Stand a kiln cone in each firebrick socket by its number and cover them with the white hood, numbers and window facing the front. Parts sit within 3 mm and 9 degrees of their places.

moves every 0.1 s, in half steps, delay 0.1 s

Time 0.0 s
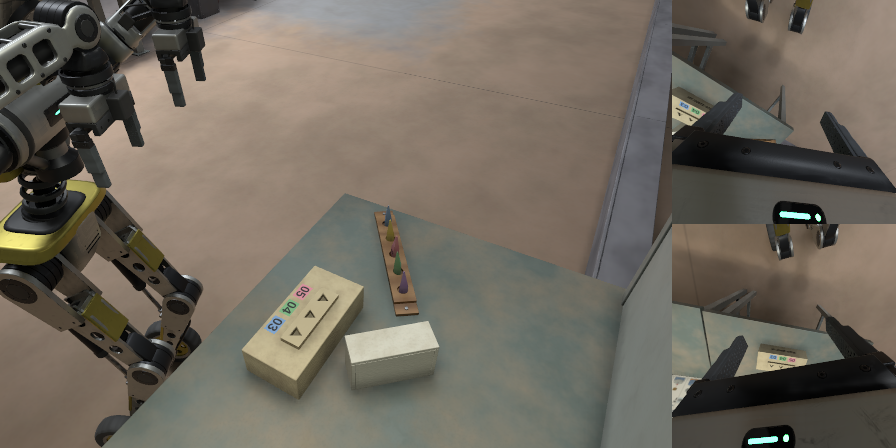C541 R406604409500600500510500600110e376562345 L420601471500600500510500599110e410559541

hold
B504500504
B516500516
B531501531
B545502544
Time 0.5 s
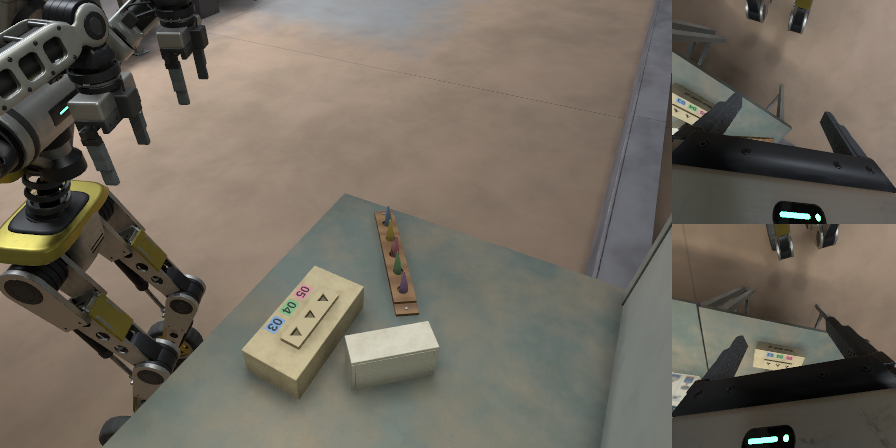C541 R412603411501600500507500600110e381562345 L423600473501600500507500600110e411559542

R507502503 B553502553
B557503557
L499500503 B555503555
L499500503 B549502549
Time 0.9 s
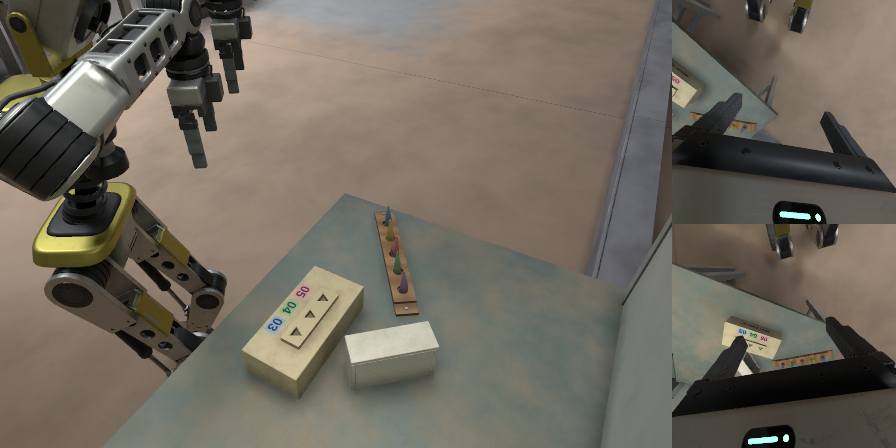C541 R442604424500600500491500600110e420562353 L444601487500600500491500600110e419559552

B538501539
B525501525
B510501510
R495498496 L496498498
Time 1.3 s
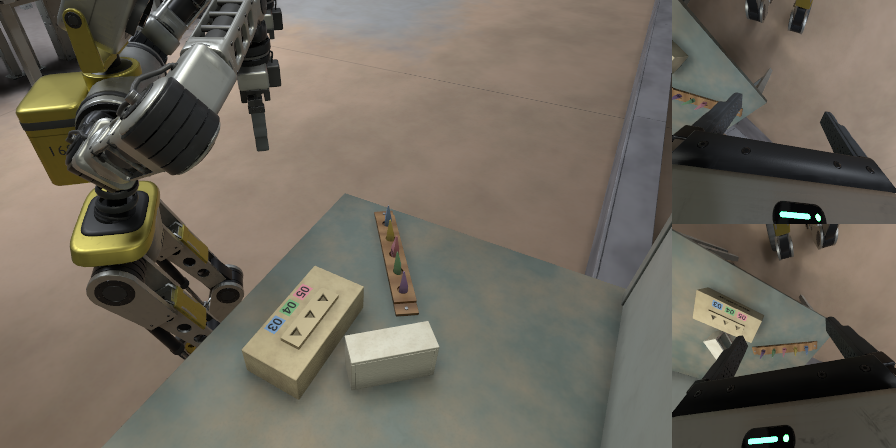C541 R461604434500600500480500598110e450562364 L456601498500600500480500598110e424559561

R495498496
hold
hold
hold
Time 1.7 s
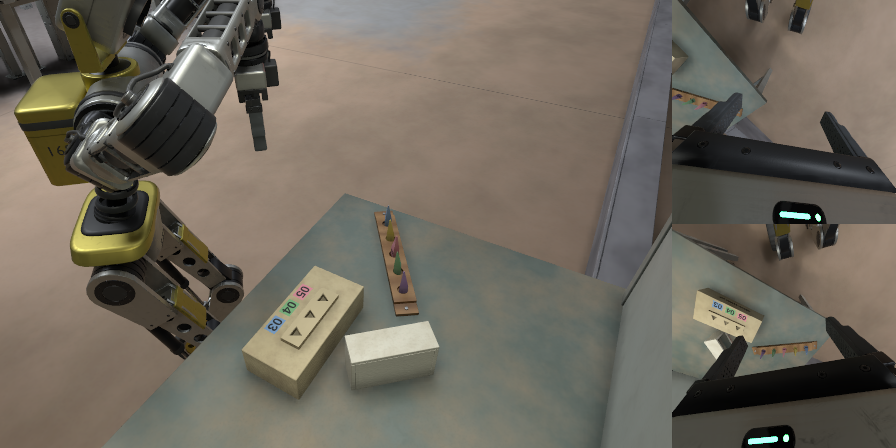C541 R460604434500600500480500598110e450562364 L455601497500600500481500598110e424559561

hold
R507508500500506500500
R519516499500512500500
R533528499500522500500
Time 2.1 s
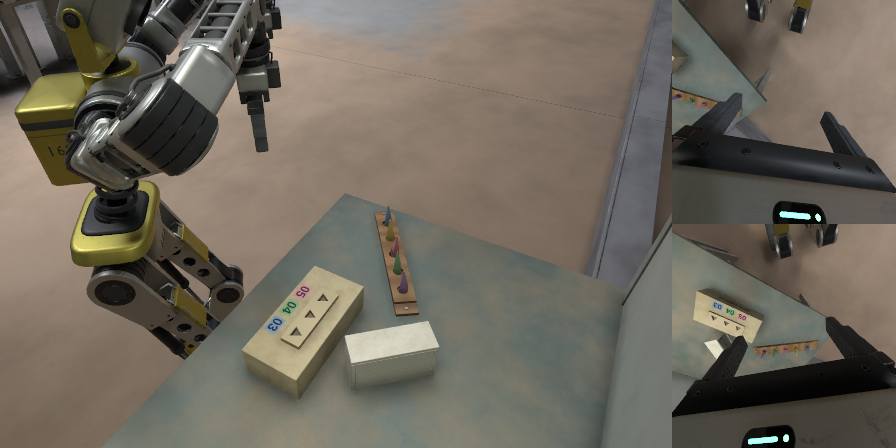C541 R461605434500600500483500599110e450563364 L455601497500600500481500598110e424559561

R545538499500530500500
R549544498500534500500
R550544500500536500500
R550544500500536500500
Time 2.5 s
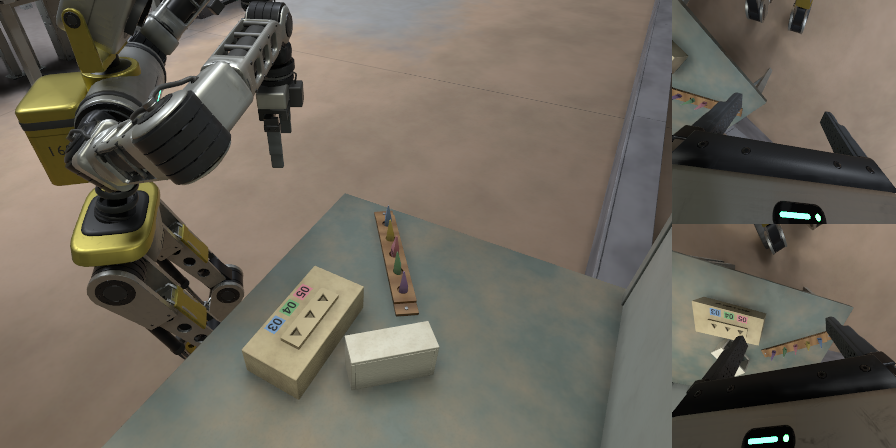C541 R471613434500600500506500600110e453566364 L455601497500600500481500598110e424559561

R550544500502536499500e512510507
R552544499501536497500e511508509
R552544499499536498500e515512512
R550544500500534500500e516514513
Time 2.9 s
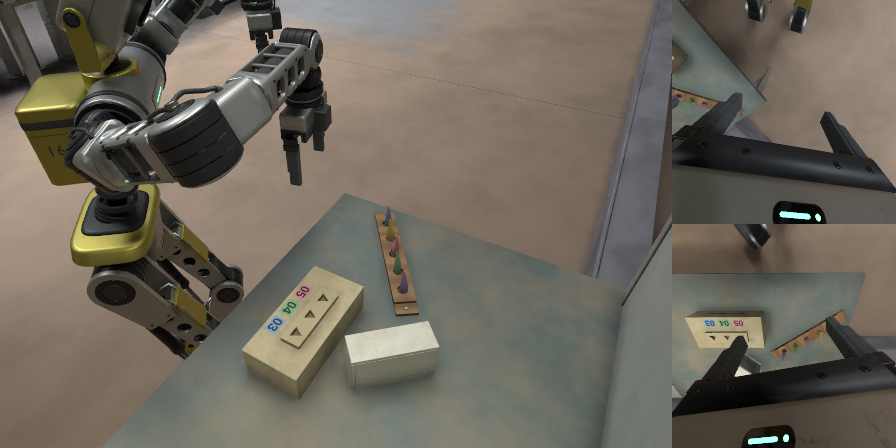C541 R482623433500600500534500594110e456569366 L455601497500600500481500598110e424559561

R550544500500534500500
R552544499502536499500
R552544499502536499500
R552544499499534498500
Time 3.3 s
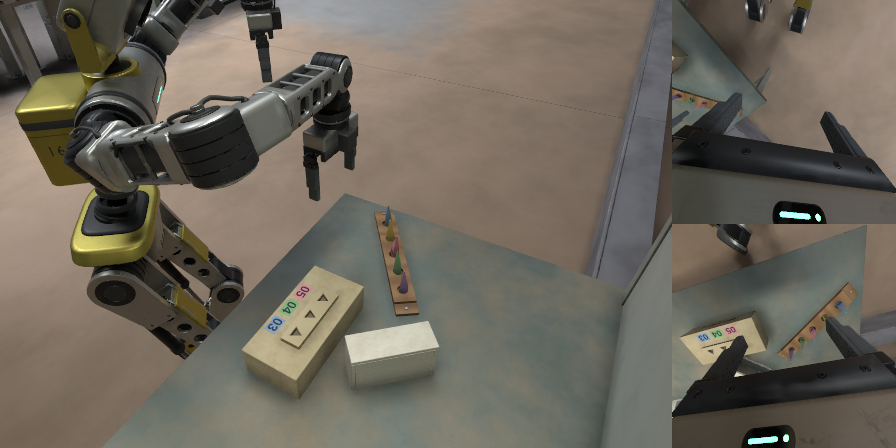C541 R494633433500600500558500582110e460572369 L455601497500600500481500598110e424559561

R550544500499534498500
R550544500500536500500
R552544499502536499460
R550544500502536499460
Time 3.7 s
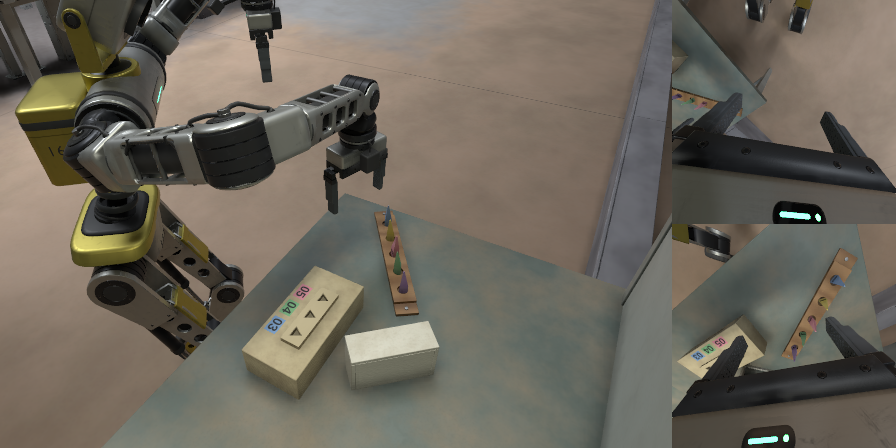C541 R505643433499600500578501563110e464576374 L455601497500600500481500598110e424559561

R550544500499536498460e519518528
R552546499499534498460e520516533
R552544499502534499500
R549544498500534500500
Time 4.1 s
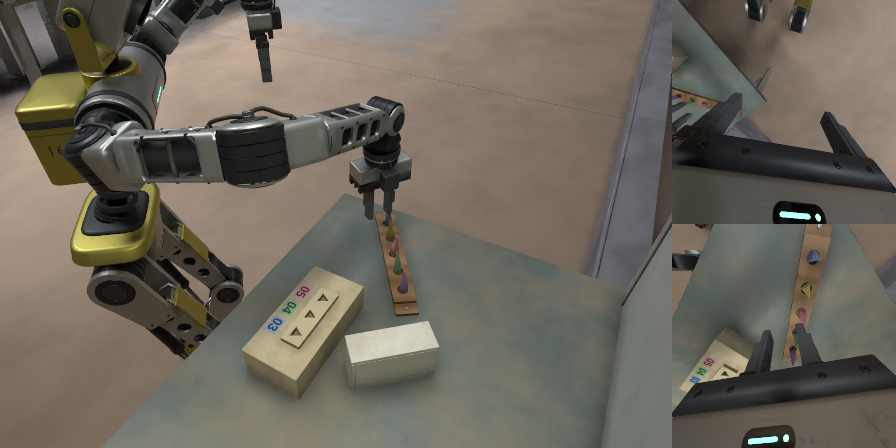C541 R516653433500600500592500540031e468581380 L455601497500600500481500598110e424559561

R546540500500532500500
R536530500501526497500
R523520499501516497500
R512510499500508500500
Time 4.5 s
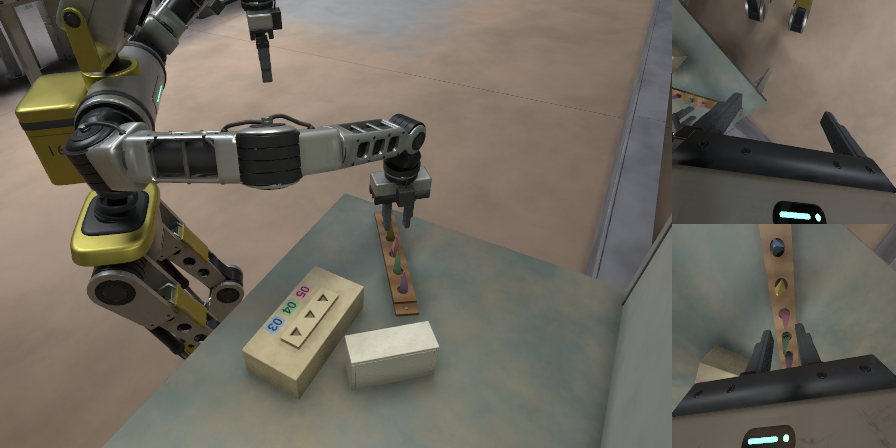C541 R525661432500600500598500519031e472586387 L455601497500600500481500598110e424559561

R504502502500502500500
hold
hold
hold
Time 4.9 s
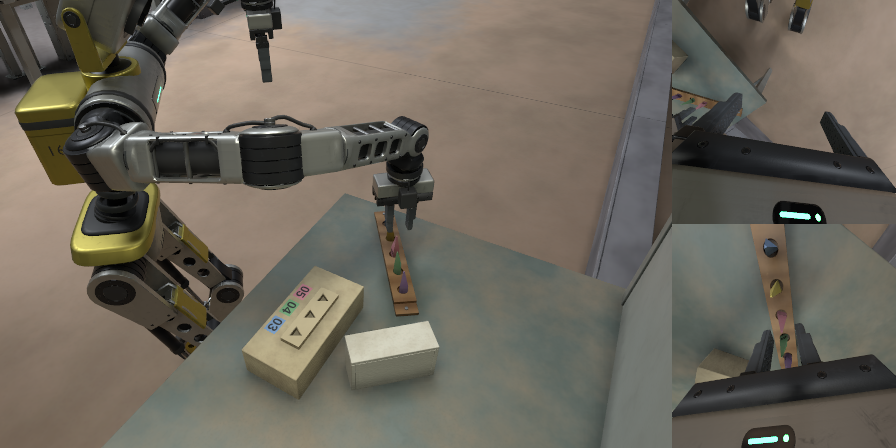C541 R526661433500600500599500517031e473588388 L455601497500600500481500598110e424559561

hold
R499512498
R499526498
R496546498500502500500
R497562499
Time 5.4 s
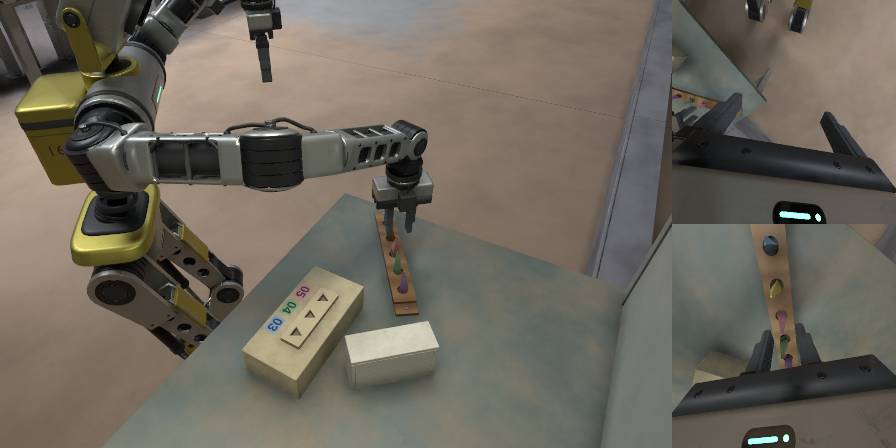C541 R526664432500600500599500517031e473589388 L455601497500600500481500598110e424559561

R497562499
R500550500
R500532500
R500516500
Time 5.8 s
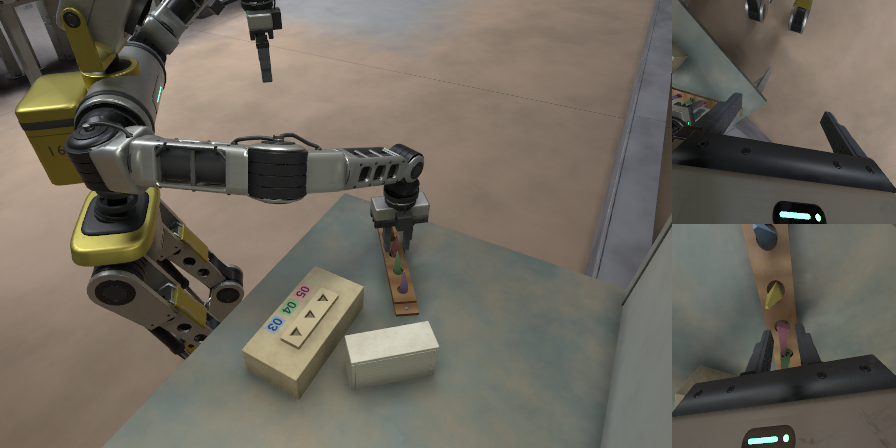C541 R526676432500600500599500516031e474595389 L455601497500600500481500598110e424559561

R500506500
R500502500
hold
R500500500500500500476
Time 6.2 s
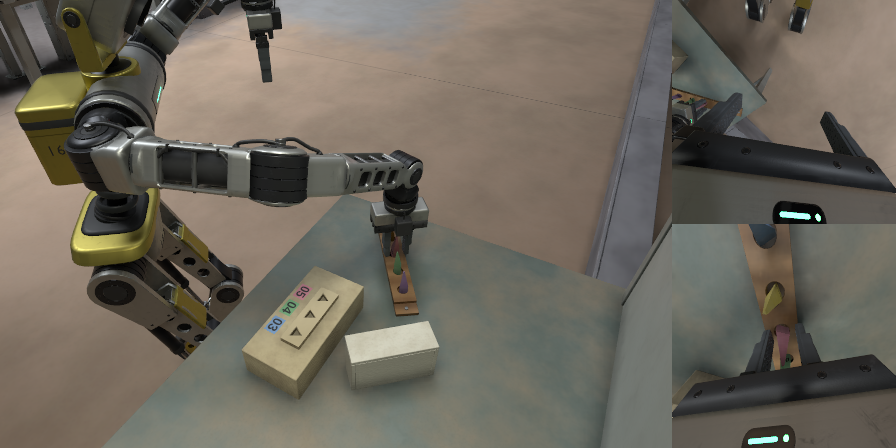C541 R526679432500600500599500516031e474597390 L455601497500600500481500598110e424559561

hold
hold
hold
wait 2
R500488500
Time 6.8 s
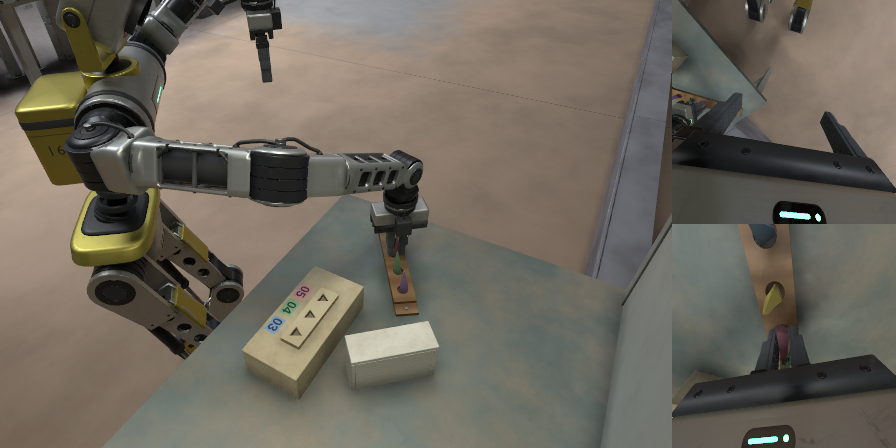C541 R526679432500600500599500516015e474597390 L455601497500600500481500598110e424559561

R500474500
R498448497500502500500
R492430491500504500500
R474436469500514500500e479450454
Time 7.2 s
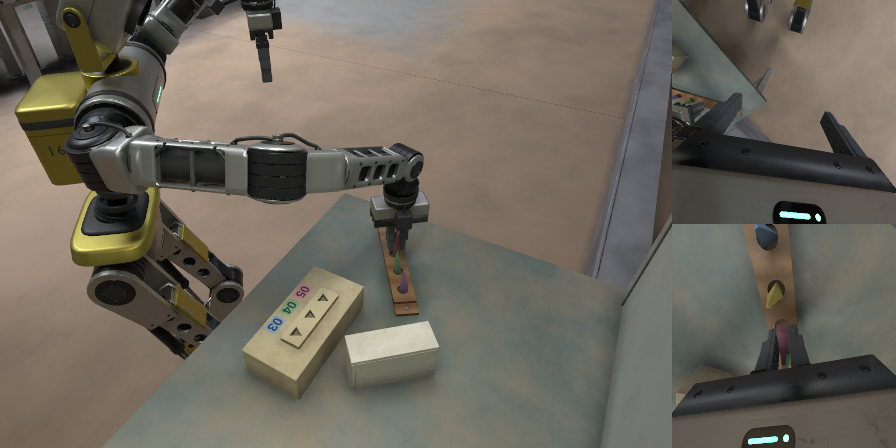C541 R525673432500600500599500516015e473593388 L455601497500600500481500598110e424559561

R454454447498524501500
R440472429499532503500
R432482421501536502500
R428486418501538502500
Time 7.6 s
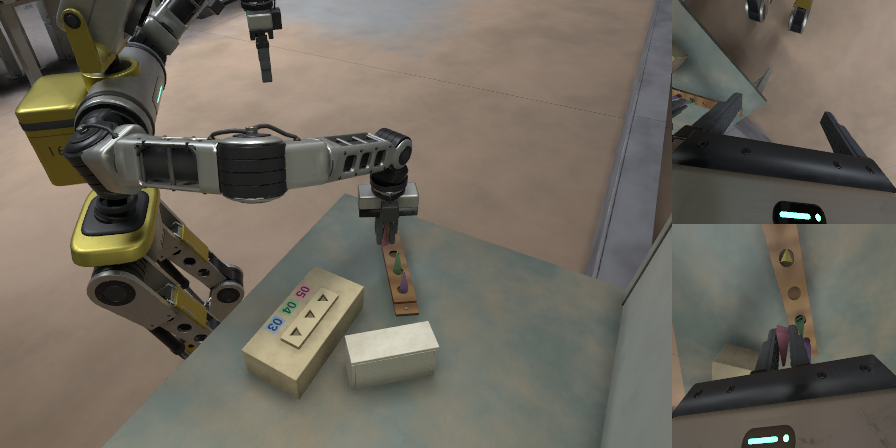C541 R517662422501600500600499499015e467584374 L455601497500600500481500598110e424559561

R428486418499538503500e432512406
R428488416498538501500e426522412
R430490417498538501500e418526418
R433494422500536500500e420536431
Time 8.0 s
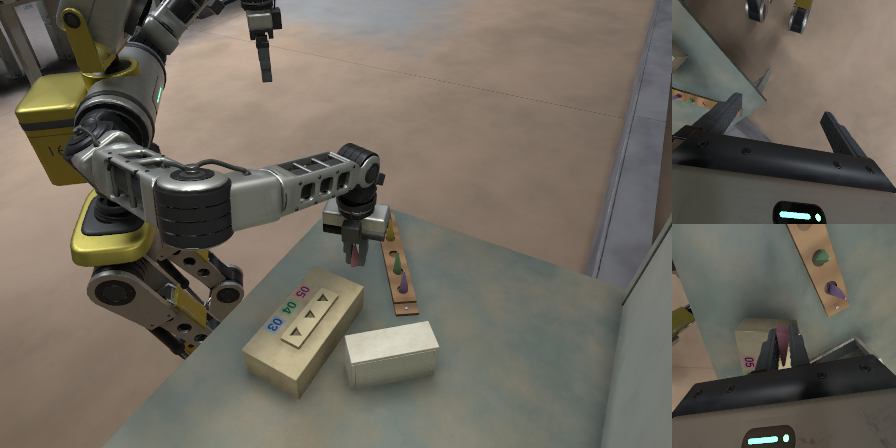C541 R501659404501600500596500471015e451585354 L455601497500600500481500598110e424559561

R441500431498530501500
R461510454499520503500
R482514476499510503500
R494510492498504501500
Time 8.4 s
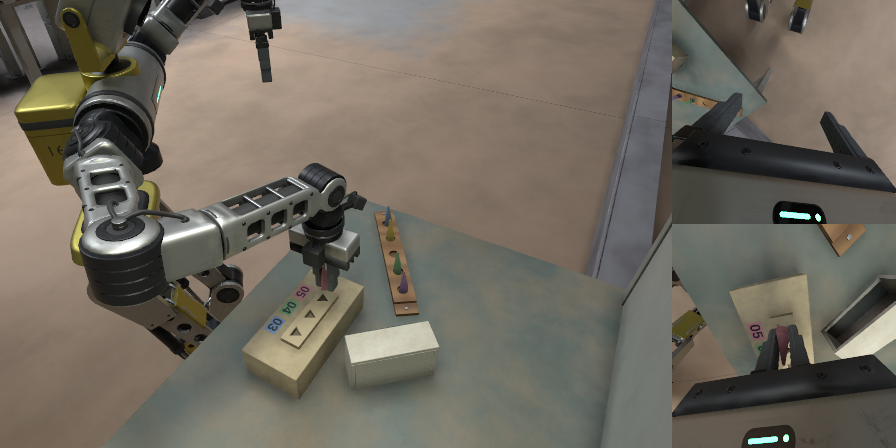C541 R489658390500600500587500451015e436592342 L455601497500600500481500598110e424559561

R499504498
hold
hold
R500500500
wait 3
R500504500
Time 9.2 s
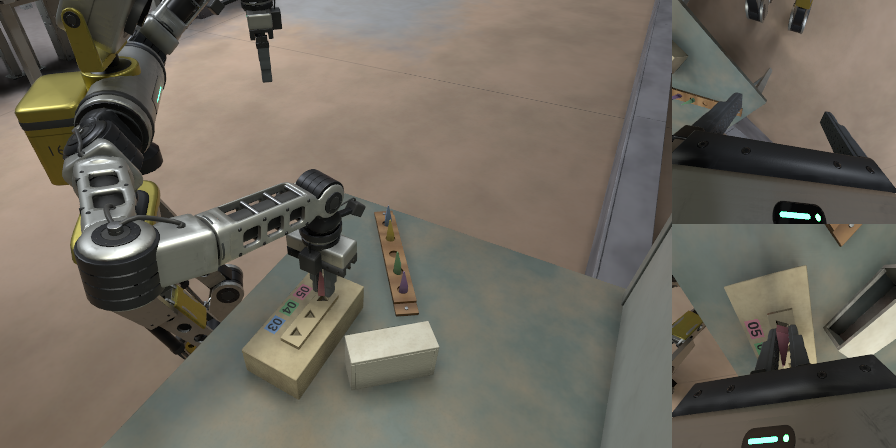C541 R488660389500600500586500449015e435593341 L455601497500600500481500598110e424559561

R500508500
R500512500
R498514501499500498500
R499516498
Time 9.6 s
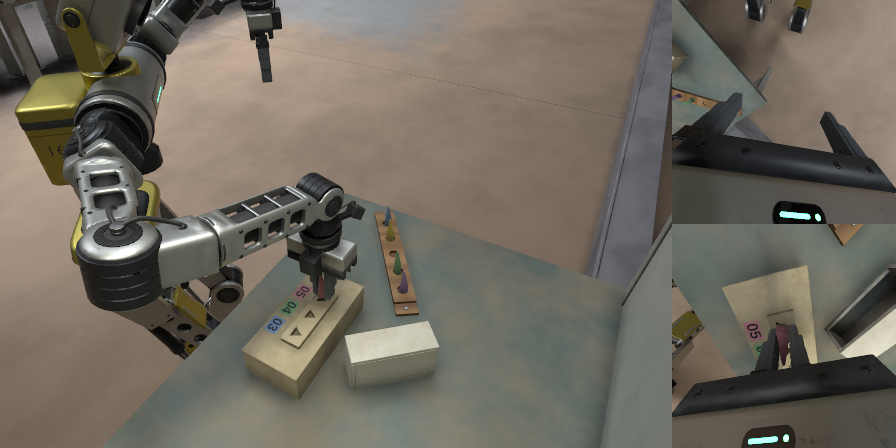C541 R488662389500600499586500449015e435593341 L455601497500600500481500598110e424559561

R499516498
R500512500
R500508500
R500504500
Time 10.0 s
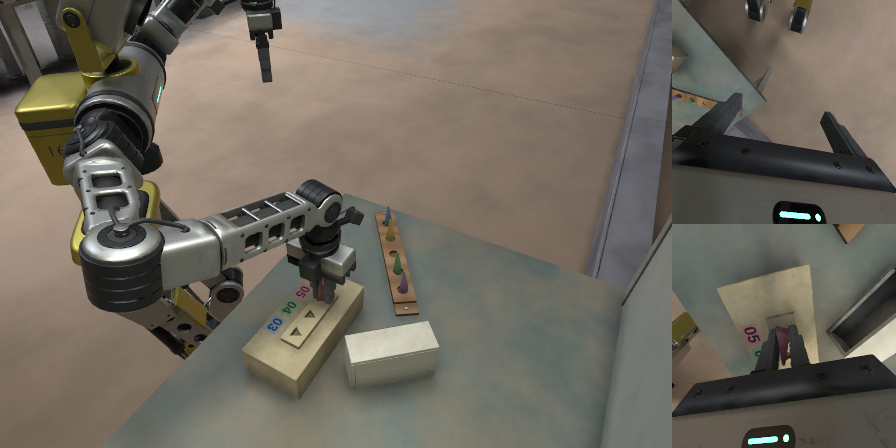C541 R488665388500600499586499449015e436593341 L455601497500600500481500598110e424559561

hold
hold
R500502500500500500517
hold
R500500500
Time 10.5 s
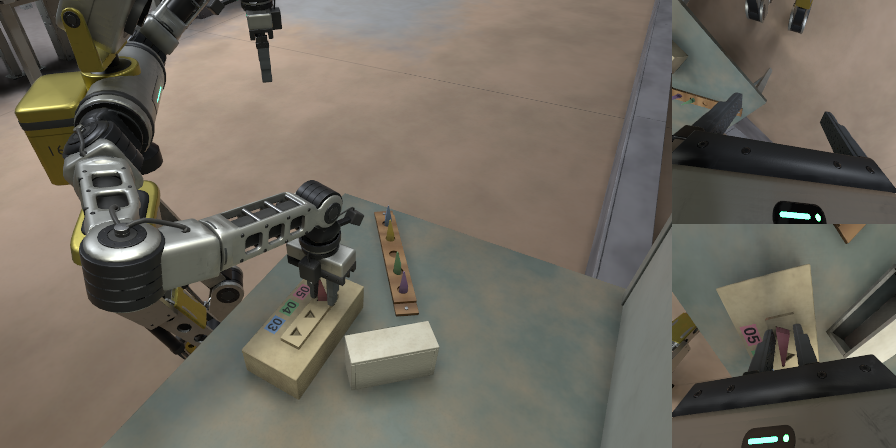C541 R488665388501600499586499449032e436593341 L455601497500600500481500598110e424559561

hold
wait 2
R500482500
R500458500
R502434503500502500500
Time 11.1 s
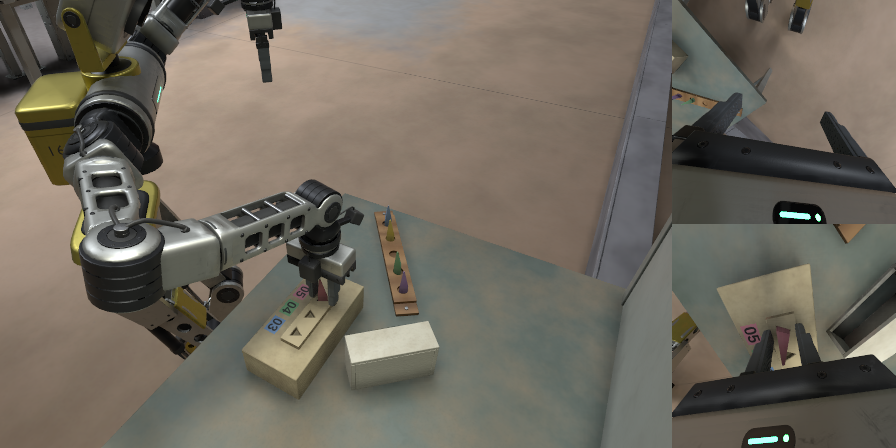C541 R488663388500600499586499449032e435593341 L455601497500600500481500598110e424559561

R510422508500506500500
R531446525500514500500
R554484543500524500500e557466538
R571514556501532502500e578468558
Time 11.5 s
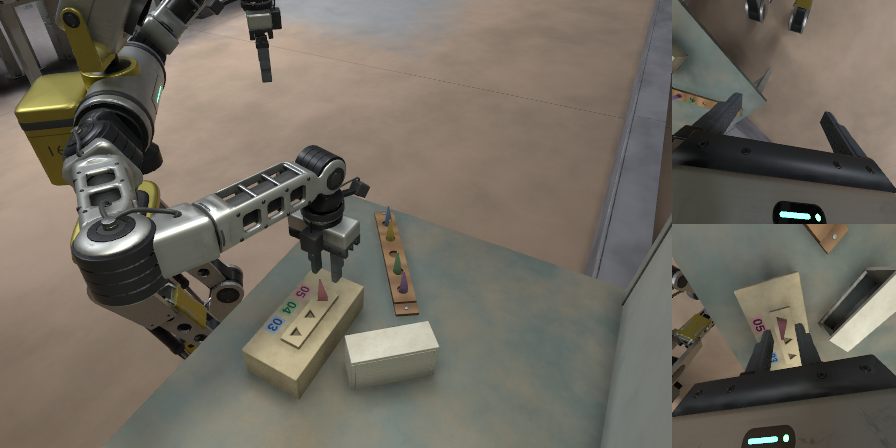C541 R491650391501600499583499445032e437590342 L455601497500600500481500598110e424559561

R580528562500536500500e583478569
R583534565500538500500
R583536565502538499500
R583536565502538499500
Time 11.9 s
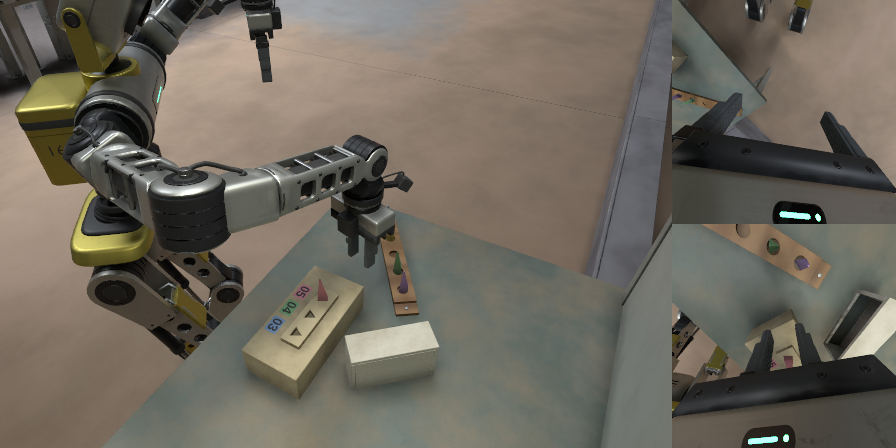C541 R507654404500600499566500425032e455585357 L455601497500600500481500598110e424559561

R578534561502536499500
R561526548501528497500
R540518531499518498500
R520508515
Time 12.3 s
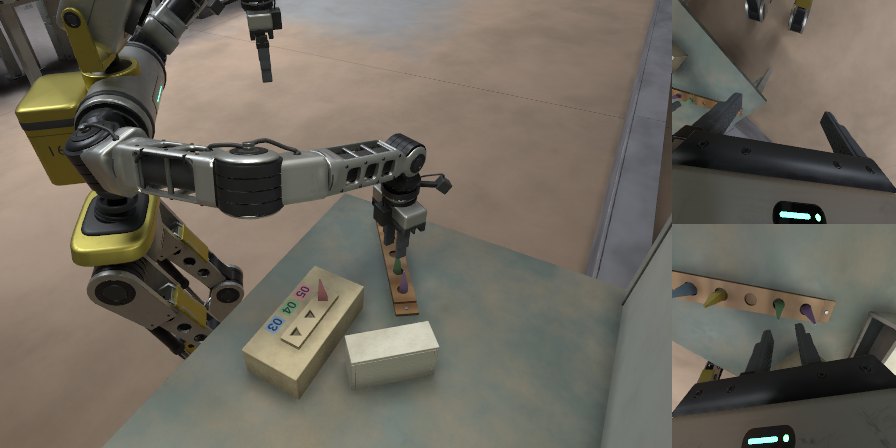C541 R524661417500600500545500411032e468588375 L455601497500600500481500598110e424559561

R507504503502502499500
hold
hold
hold
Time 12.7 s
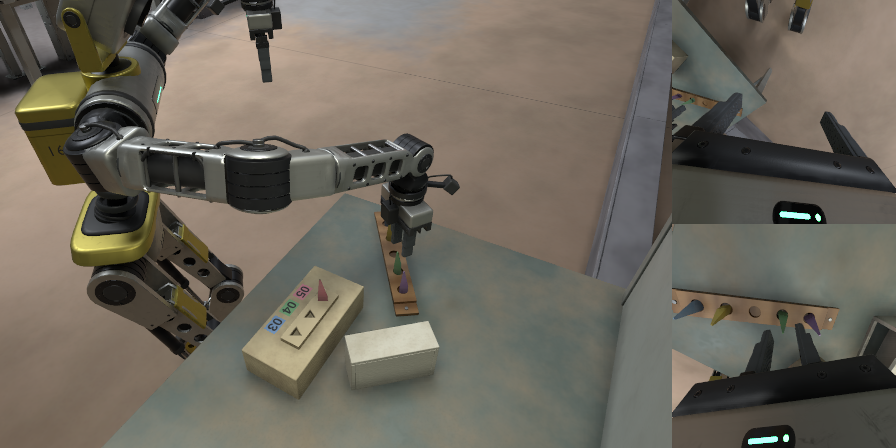C541 R526662419500600500541500409032e469590378 L455601497500600500481500598110e424559561

R500510500
R500524500
R500544500
R500560500
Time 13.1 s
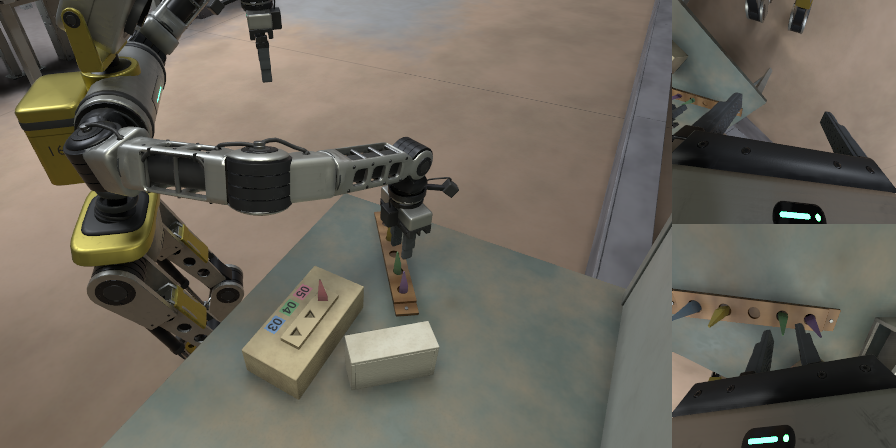C541 R526665419500600500541500409032e470591378 L455601497500600500481500598110e424559561

R500560500
R499548498
R499530498
R500514500
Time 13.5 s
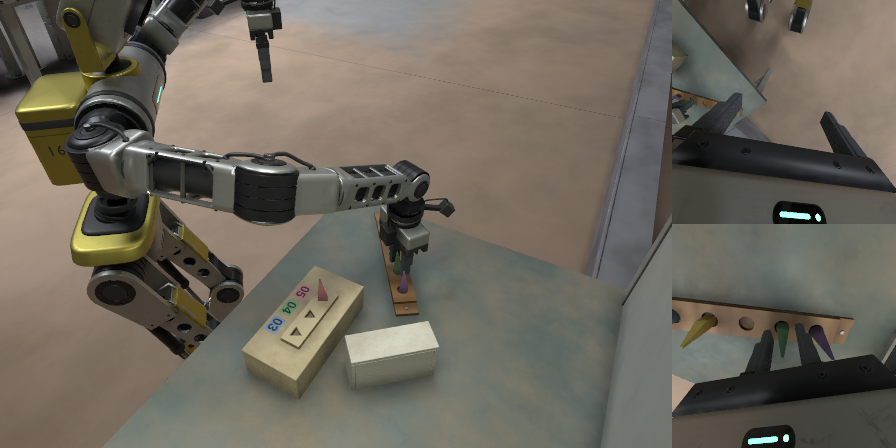C541 R526677418500600500541500409032e471597380 L455601497500600500481500598110e424559561

R501504502
hold
R500500500
R500500500500500500476
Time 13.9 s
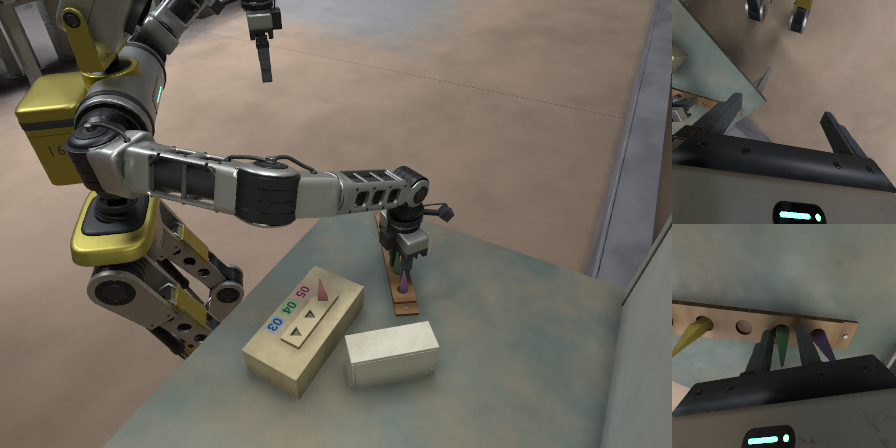C541 R526679419500600500541500409032e471598380 L455601497500600500481500598110e424559561

Re499492503
hold
hold
hold
